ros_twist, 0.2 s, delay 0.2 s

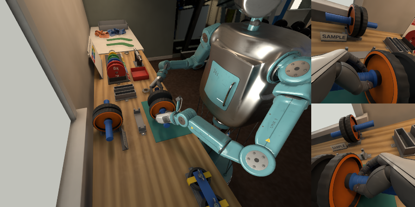R 376 -223 888, -6 82 -57, 92 -17 -34, 22, tips 16 26 124, 22 62 125, 5 64 126. L 401 -62 888, -29 -79 -54, -93 11 34, 22, tips 15 -25 124, 22 -62 125, 5 -63 126. Base. Camera 622 502 1479, -23 -73 -65, -96 30 0

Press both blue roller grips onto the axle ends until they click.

right_twist: {linear: {x: 0.008, y: 0.050, z: 0.001}, angular: {x: 0.00, y: 0.00, z: 0.00}}
right_gripper: {position: 0.007}
right_thumb: {thumb_x: 0.000, thumb_y: 0.000, thumb_z: 0.000}
right_index: {index_x: 0.000, index_y: 0.000, index_z: 0.000}
right_middle: {middle_x: 0.000, middle_y: 0.000, middle_z: 0.000}
left_twist: {linear: {x: -0.008, y: -0.049, z: -0.001}, angular: {x: 0.00, y: 0.00, z: 0.00}}
left_gripper: {position: 0.007}
left_thumb: {thumb_x: 0.000, thumb_y: 0.000, thumb_z: 0.000}
left_index: {index_x: 0.000, index_y: 0.000, index_z: 0.000}
left_middle: {middle_x: 0.000, middle_y: 0.000, middle_z: 0.000}
cmd_vel: {linear: {x: 0.000, y: 0.000}, angular: {z: 0.00}}
